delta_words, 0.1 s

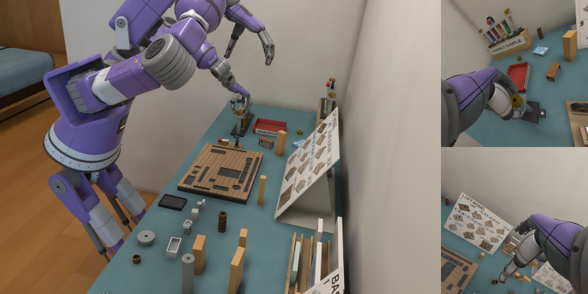R 90 248 998, 0 100 0, 96 0 -27, 96, tips 15 -12 123, 21 106 124, 4 106 125, -13 107 122. L 124 630 1538, -1 100 -1, -94 -1 -35, 38, tips 15 -21 124, 24 -73 125, 7 -74 125, -10 -40 66. Base. Camera 1552, 3 47 88, 100 -6 0

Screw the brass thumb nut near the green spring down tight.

R right 0 L right 1 ccw 27 tipright 1 open 1t500500500m500500500r500499499 B500500500
